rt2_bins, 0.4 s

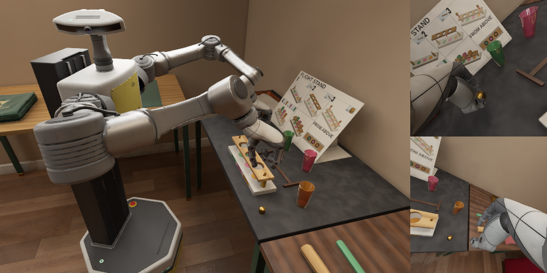R 641 -255 232, 0 0 -100, 100 -1 0, 19, tips 14 26 134, 16 76 135, 7 47 80, -11 44 71. L 660 247 60, 0 0 -100, -97 -23 0, 8, tips 15 -32 134, 18 -64 135, 7 -48 68, -11 -46 60. Base. Camera 573 -823 670, -15 83 -54, 98 17 0

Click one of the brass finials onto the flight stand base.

0 128 128 128 128 128 128 207 128 128 128 128 128 128 128 128 128 128 128 128 90 74 154 128 128 128 255 128 128 128 128 128 128 128 128 128 128 128 128 128 128 128
